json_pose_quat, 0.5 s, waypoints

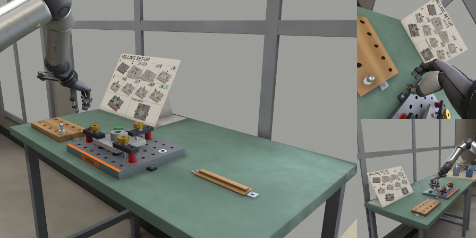R 552 -179 120, 1 -1 -100, 97 -26 1, 23, tips 13 22 104, 20 58 105, 5 57 105, -8 34 55. Base. Camera -479 -826 421, 93 25 -28, 27 -96 0
{"arm": {"position": [0.552, -0.179, 0.120], "rotation": [0.006, 0.793, 0.609, 0.000], "gripper": 0.023, "thumb": [0.013, 0.022, 0.104], "index": [0.020, 0.058, 0.105], "middle": [0.005, 0.057, 0.105], "ring": [-0.008, 0.034, 0.055]}, "base": [0.000, 0.000, 0.000]}

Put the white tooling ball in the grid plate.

{"arm": {"position": [0.533, -0.103, 0.082], "rotation": [0.004, 0.795, 0.607, -0.002], "gripper": 0.027, "thumb": [0.012, 0.019, 0.105], "index": [0.020, 0.059, 0.106], "middle": [0.005, 0.059, 0.105], "ring": [-0.008, 0.034, 0.056]}}
